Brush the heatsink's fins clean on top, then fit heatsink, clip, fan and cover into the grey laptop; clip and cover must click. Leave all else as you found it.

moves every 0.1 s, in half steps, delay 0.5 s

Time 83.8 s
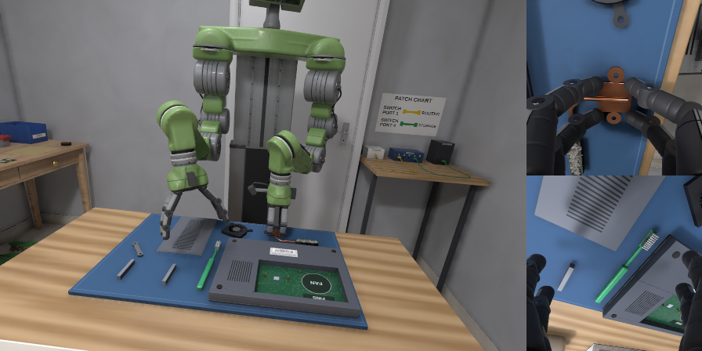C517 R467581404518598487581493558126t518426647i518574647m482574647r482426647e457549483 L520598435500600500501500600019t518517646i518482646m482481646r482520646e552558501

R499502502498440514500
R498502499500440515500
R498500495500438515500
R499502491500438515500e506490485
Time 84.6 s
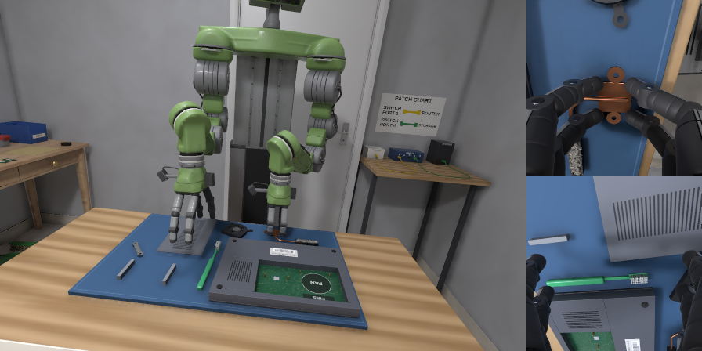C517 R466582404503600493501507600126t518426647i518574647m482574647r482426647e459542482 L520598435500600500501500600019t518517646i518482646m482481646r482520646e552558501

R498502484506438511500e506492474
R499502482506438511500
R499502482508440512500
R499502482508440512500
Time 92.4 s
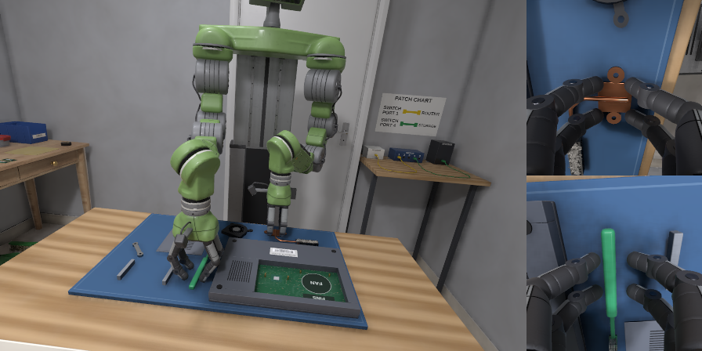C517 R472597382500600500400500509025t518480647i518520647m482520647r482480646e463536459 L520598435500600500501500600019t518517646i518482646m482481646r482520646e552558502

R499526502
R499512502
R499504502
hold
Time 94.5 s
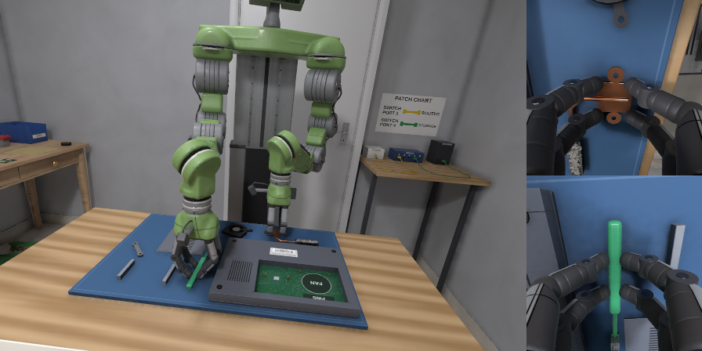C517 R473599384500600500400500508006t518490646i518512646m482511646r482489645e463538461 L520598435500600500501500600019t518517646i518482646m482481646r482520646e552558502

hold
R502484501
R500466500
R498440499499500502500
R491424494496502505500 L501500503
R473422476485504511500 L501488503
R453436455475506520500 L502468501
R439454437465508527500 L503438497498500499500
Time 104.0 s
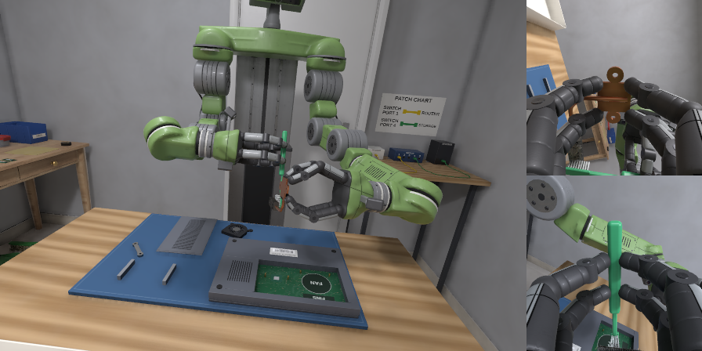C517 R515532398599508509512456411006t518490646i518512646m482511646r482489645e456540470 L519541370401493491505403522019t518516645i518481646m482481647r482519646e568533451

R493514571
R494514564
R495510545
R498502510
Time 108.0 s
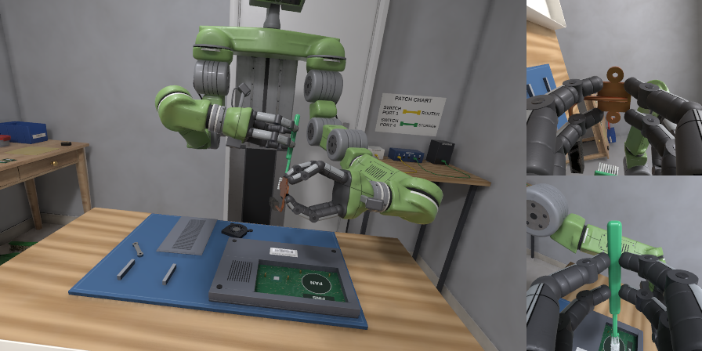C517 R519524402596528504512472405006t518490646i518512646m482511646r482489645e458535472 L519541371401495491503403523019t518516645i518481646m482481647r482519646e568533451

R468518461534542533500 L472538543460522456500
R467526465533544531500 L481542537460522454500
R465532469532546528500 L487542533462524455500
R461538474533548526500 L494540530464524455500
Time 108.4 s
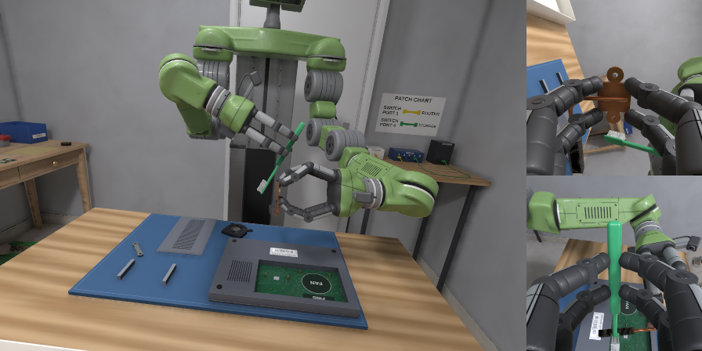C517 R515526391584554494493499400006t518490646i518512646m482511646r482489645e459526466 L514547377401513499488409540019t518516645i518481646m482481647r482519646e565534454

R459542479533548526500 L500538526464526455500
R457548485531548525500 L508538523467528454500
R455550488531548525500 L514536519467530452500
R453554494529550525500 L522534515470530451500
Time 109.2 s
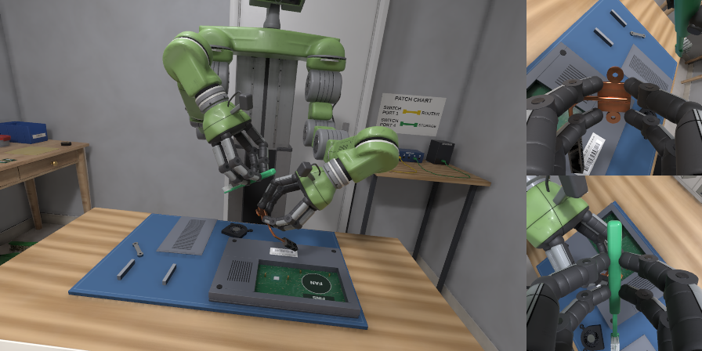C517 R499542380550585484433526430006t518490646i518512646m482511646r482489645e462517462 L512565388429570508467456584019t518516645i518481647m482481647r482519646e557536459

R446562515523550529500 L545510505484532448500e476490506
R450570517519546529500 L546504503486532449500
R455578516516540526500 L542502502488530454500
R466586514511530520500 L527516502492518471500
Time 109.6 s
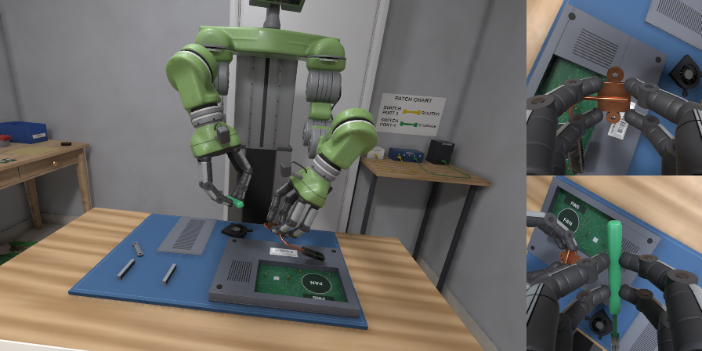C517 R488555380528595488409522464006t518490646i518512646m482511646r482489645e463517461 L520571390459591506477484596019t518516645i518481647m482481647r482519646e552536460

R479582509506518513500 L512526503496508488500
R491582505501508507500 L503522503500502496500
R499580504
R501574503e500586500 Le500476500
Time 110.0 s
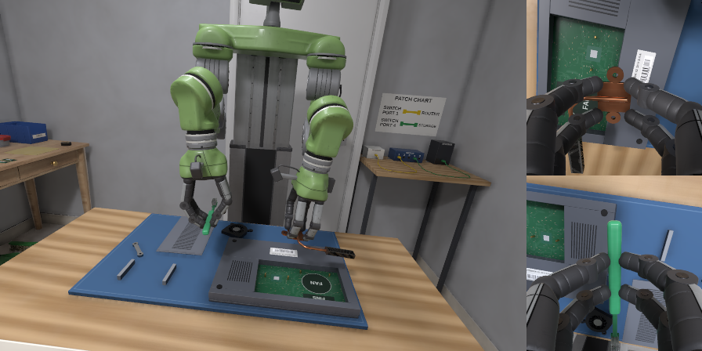C517 R476572383505600498400505501006t518490646i518512646m482511646r482489645e463519461 L531573390497600500499500600019t518516645i518481647m482481647r482519646e547535461

R500568504498500499500e501590498
R500550504e500558500 Le501482503
R500528500
R500508500
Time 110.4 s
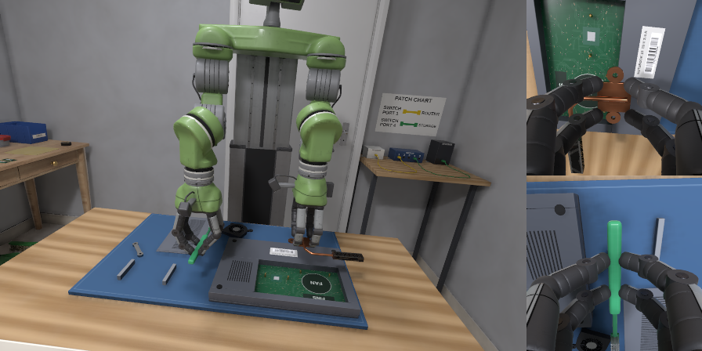C517 R474587384500600499400500507006t518490646i518512646m482511646r482489645e464526461 L532577390500600500500500600019t518516645i518481647m482481647r482519646e547538462

hold
hold
R501498503
hold
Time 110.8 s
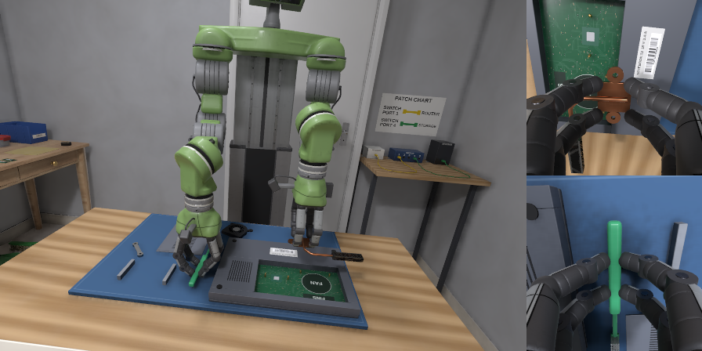C517 R474598384500600499400500507006t518490646i518512646m482511646r482489645e464538461 L532577390500600500500500600019t518516645i518481647m482481647r482519646e547535463

Rt500514494i500479490m500480491r500519492 L496502499
Rt500500499i500499500m500499500r500501500 L489508496
Rt500499500i500501500m500501500r500499500 L473518487497502501500
Rt500499500i500501500m500501500 L455530478496504500500
Rt500499499i500501499m500501499r500499499 L445540471496506500500
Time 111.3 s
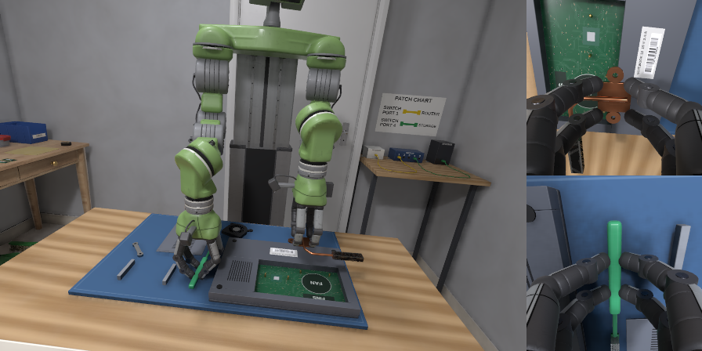C517 R474599384500600499400500507006t518490646i518512646m482511646r482489645e464539461 L532577390500600500500500600019t518516645i518481647m482481647r482519646e547536463

Rt500498499i500502499m500502499r500498499 L445544471496506500500
Rt500495500i500505500m500505500r500495500 L457542478496504500500
Rt500495501r500495501 L478534491
R501492503i500503501 L494522500
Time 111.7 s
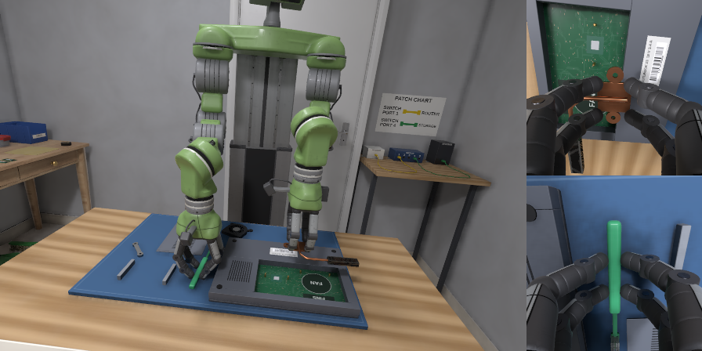C517 R474599384500600499400500507011t518487646i518514647m482514646r482487646e464539461 L525582386500600499502501600019t518516645i518481647m482481647r482519646e544537460

R501482503
R501464503498500499500 L501500503
R501444503492500499500
R500440504482500497500
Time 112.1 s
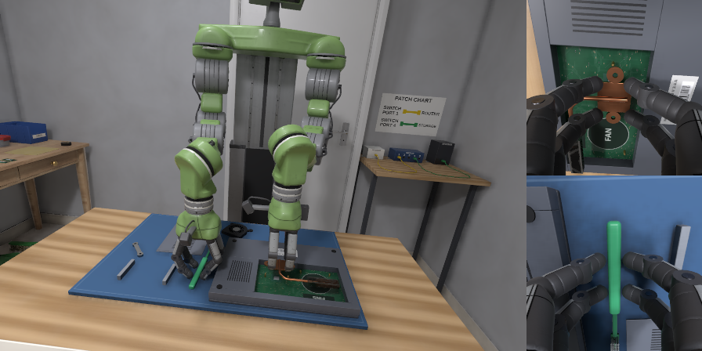C517 R474599384500600499400500507020t518482646i518518646m482517646r482482646e464539461 L518590382500600497504503600019t518516645i518481647m482481647r482519646e540539457

R500454506469500496500
R500472506467500497500
R500484506475500498500
R501490503486500498500
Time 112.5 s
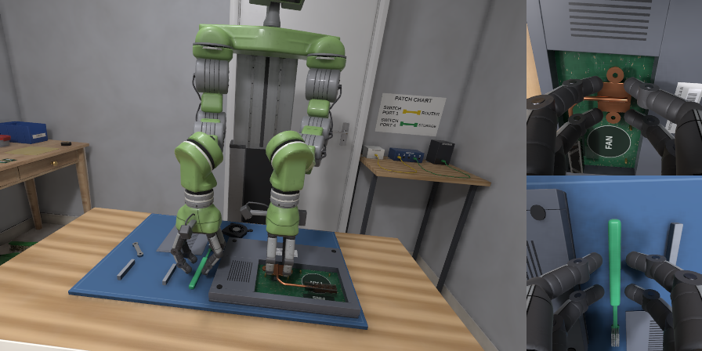C517 R474590384501600495400501507022t518482647i518519647m482518646r482481647e463536463 L518591382500600497504503600019t518516645i518481647m482481647r482519646e540540457

hold
hold
hold
hold
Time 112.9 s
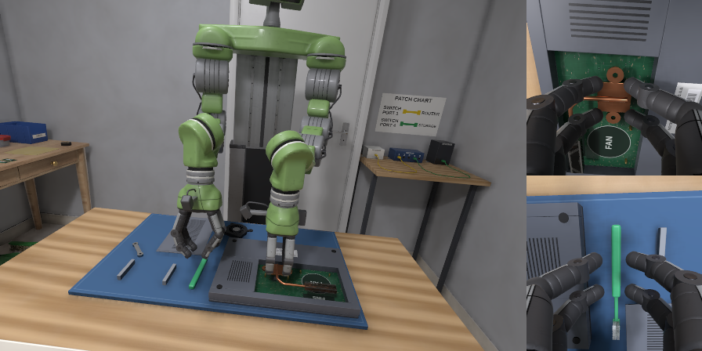C517 R473585384503597475400505506022t518482647i518519647m482518646r482481647e462541474 L518591382500600497504503600019t518516645i518481647m482481647r482519646e540540457

R500498504
hold
R500498504
R500498504
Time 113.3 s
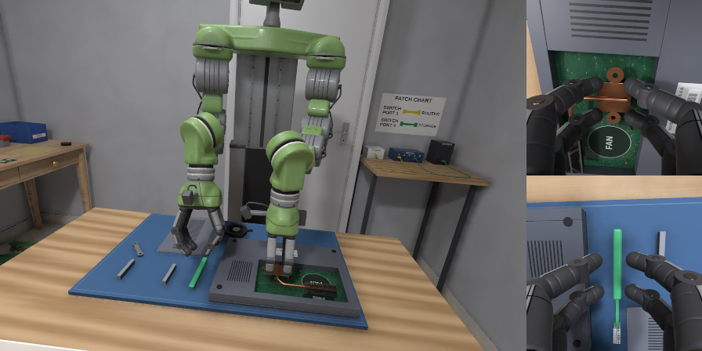C517 R474585383503597474400505506022t518482647i518519647m482518646r482481647e462541475 L518591382500600497504503600019t518516645i518481647m482481647r482519646e540540457

hold
hold
L502506501498502499500
L500512500
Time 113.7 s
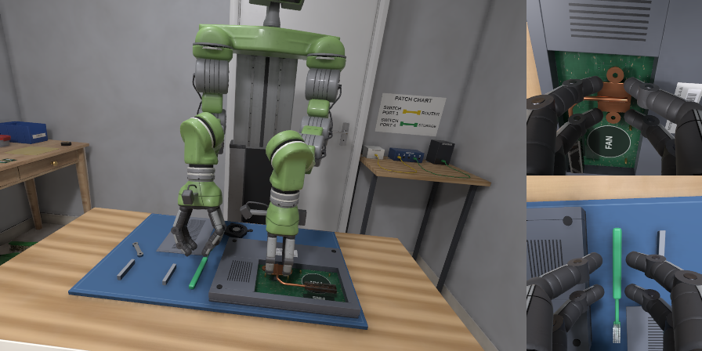C517 R474585384503597474400505506022t518482647i518519647m482518646r482481647e462541475 L518591382500600497504503600019t518516645i518481647m482481647r482519646e540540457

L500516500500502500500
L502516501
L503516503
L501512503
L499506502
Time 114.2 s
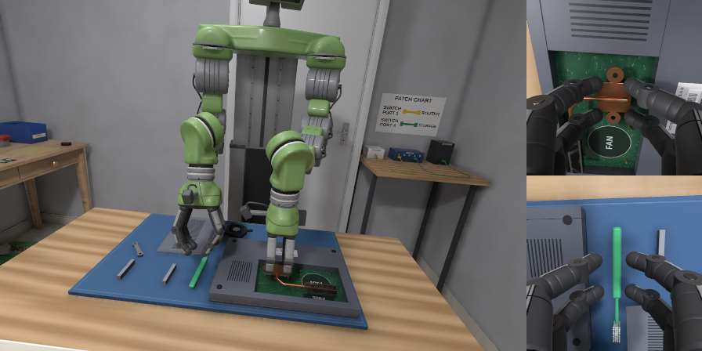C517 R474585384503597474400505506022t518482647i518519647m482518646r482481647e462541475 L518593381500600496505504600019t518516645i518481647m482481647r482519646e540541457

L501502503
hold
hold
Rt500499500m500501501 L501500503500500500500
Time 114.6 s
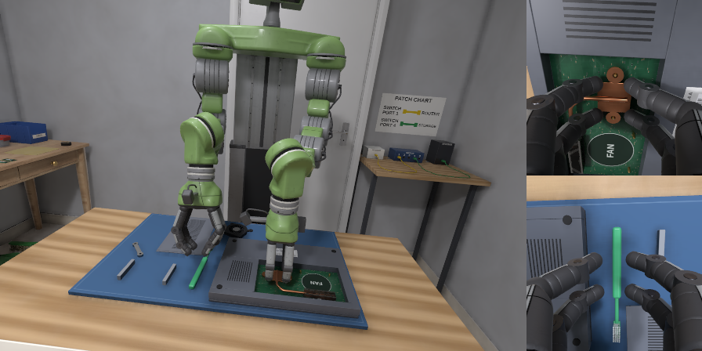C517 R474585384503597474400505506022t518482647i518519647m482518646r482481647e462541475 L518596381500600497506503600019t518516645i518481647m482481647r482519646e540542457

Rt500492503i500508502m500508503r500492503
Rt500474505i500525504m500526505r500474505
Rt500459503i500543502m500543502r500457502
Rt500459498i500545497m500545497r500455497
Rt500469495i500532495m500532495r500468495
Rt500484496
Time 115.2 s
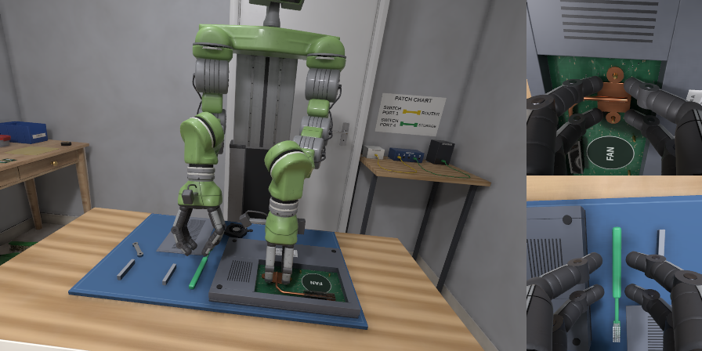C517 R474585384503597474400505506025t518479647i518521647m482521647r482480647e462541475 L518596381500600496506503600019t518516645i518481647m482481647r482519646e540542457

hold
hold
R493500506499496502500t500506500i500497500m500498500r500502500 Lt500471484i500543472r500458473
R483500510499492504500t500513500i500491500m500492500r500508500 Lt500479489i500534481m500534481r500467482
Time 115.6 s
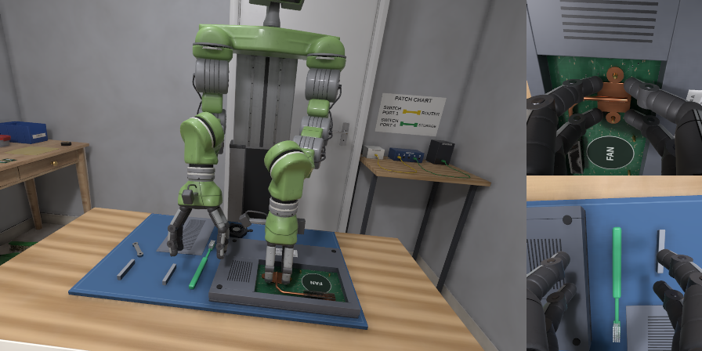C517 R474585384503597474400505506111t518436650i518564649m482564649r482436650e462541475 L518596381500600497506503600019t518516645i518481647m482481647r482519646e540542457

R469500518500486506500i500488500m500489500r500511500 Lt500494497i500513494m500514494r500487495
R458500524501480509500t500509499i500489499m500489499r500510499 Lt500506501i500497500m500497499r500503500
R448500529501476509500t500506499i500489499m500490499r500510499 Lt500508502i500495500m500495500r500505501
R440500532502472512500t500505500i500488500m500489500r500511500 Lt500509502i500493501m500494500r500506501
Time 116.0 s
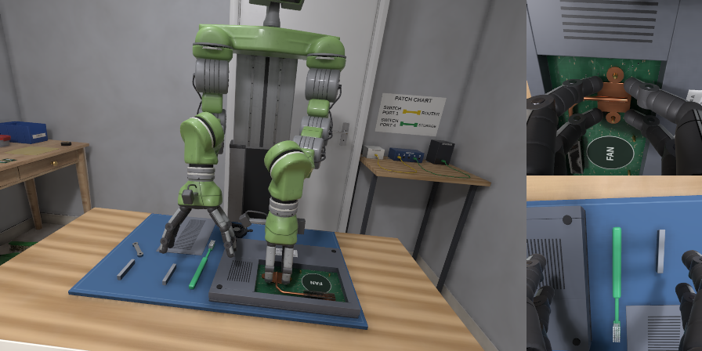C517 R473585384503597474400505505126t518427647i518573647m482573647r482427647e462541476 L518596381500600497506503600019t518516645i518481647m482481647r482519646e540542457

R434502536501470513500t500504500i500487500m500488500r500512500 Li500495501r500506501
R431502537501468513500t500505500i500487497m500488500r500512500 L499496502i500498500m500499500r500503500
R429502536503468514500t500507500i500487492m500488495r500512496 L501486503
R429502536503468514500t500508500i500487486m500488490r500512491 L503474503r500499500
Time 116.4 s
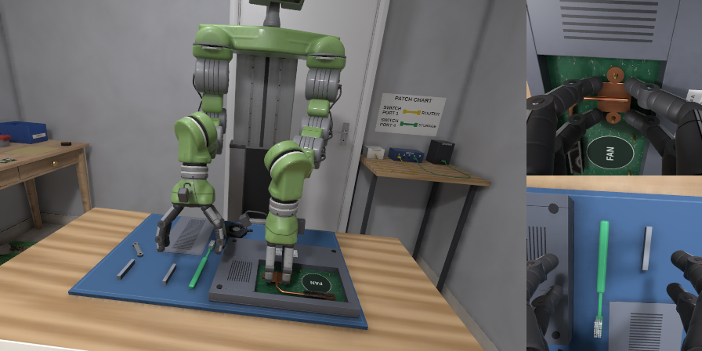C517 R465585388502597474400500492100t518442647i518558646m482559647r482440647e459543480 L518596381500600497506503600024t518520646i518480646m482479646r482520646e540542457

R434502536503468514500t500509499i500488487m500487485r500513485e490518515 L518458509498498499500t500499500
R436502535504470512500t500509495i500489492m500489489r500511488e491518511 L536448517497496501500t500498499
R445500530502474512500t500509491i500490497m500489493r500510492e492510510 L562454527496494500500e513496510
R453500526503478510500t500509488i500489499m500490498r500510497 L583466535496492500500t500499500e539518537
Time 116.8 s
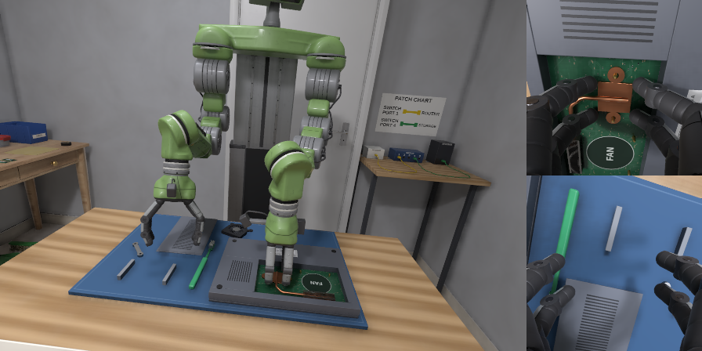C517 R450586395499597475405491470077t518448647i518541643m482544646r482455646e456545486 L518595381500600497506503600034t518526647i518476647m482476646r482525647e540542457

R466502521503484508500t500511489i500495500r500511500e497506503 L593476542494490500500e542522547
R477500514502490505500t500510493i500495500m500495500r500505500e497504503 L596478541493488501500e523512529
R488498508500494504500t500508496m500495500r500505500 L594476540494490500500
Rt500508499 L594478540494490500500
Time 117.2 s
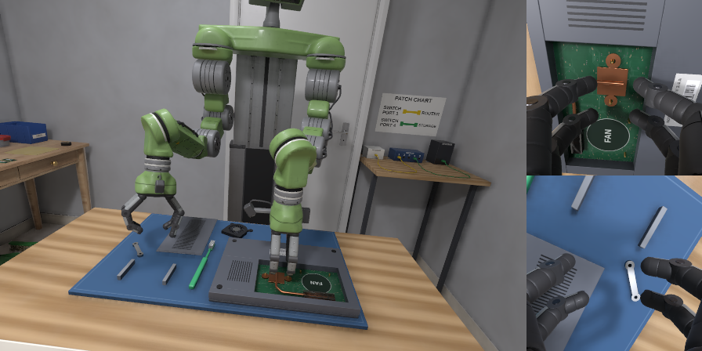C517 R438586401496597476414485452054t518459644i518528631m482530632r482469632e455548489 L523587384500600495504505600033t518525647i518476646m482476646r482524647e544541461

Rt500506500 L588478540494490500500
Rt500505500 L579480534496490500500
Rt500504500 L559486526497494501500
Rt500502499i500495498m500495498r500505498 L538490518498496499500
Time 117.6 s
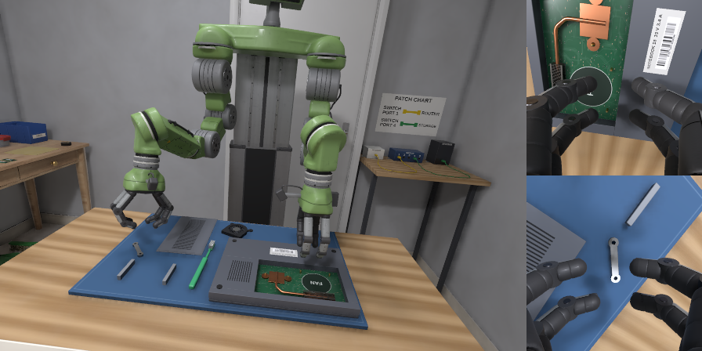C517 R431587405494597477420482443033t518472631i518520631m482522631r482479631e454549491 L541582391500600491497509599033t518524647i518476646m482476646r482524647e552545471

Rt500501500i500499500m500501500r500500501 L518494509
Rt500501500i500501500m500501500r500499500
Ri500502501r500498501
hold
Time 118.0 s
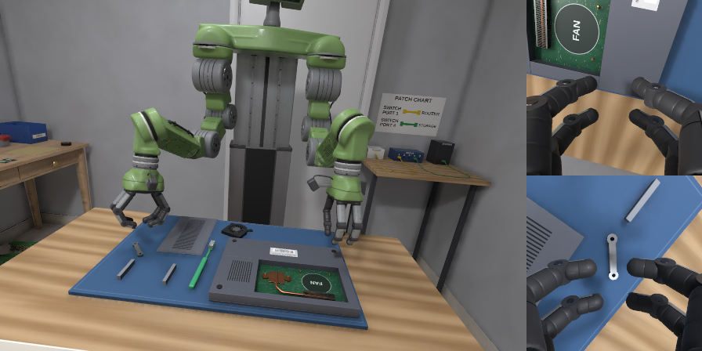C517 R431587405494597477421481442023t518480631i518519630m482518631r482482630e454549491 L559578399500599486490514598033t518524647i518476646m482476646r482524647e557546479

hold
hold
R500498500 L502500501
hold
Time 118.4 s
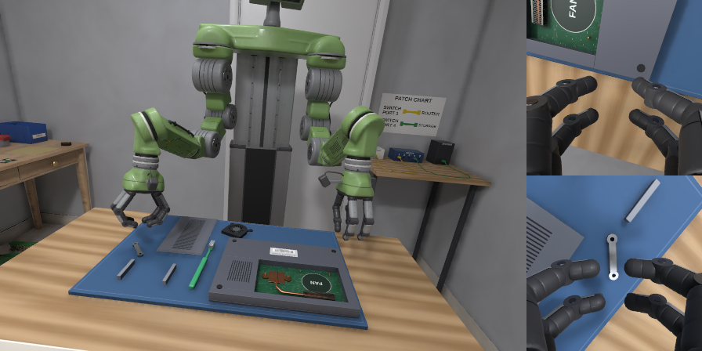C517 R431587405493597477421481442021t518481631i518518630m482518630r482482630e454549491 L562577400501599485489515598033t518524647i518476646m482476646r482524647e558546480

R500500500
hold
hold
hold
R500508500505500498500
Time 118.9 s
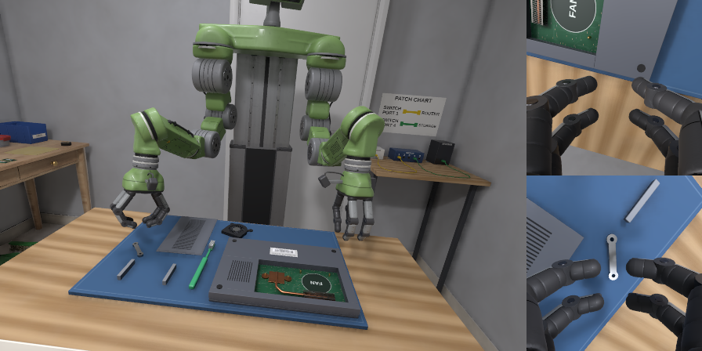C517 R431587405493597477421481442021t518481631i518518631m482518630r482482631e454549490 L562577400501599486489514598033t518524647i518476646m482476646r482524647e558546479

R498518495513500494500
R496536490525500493500
R495548485532500491500
R498554488526500493500
R500550496517500496500
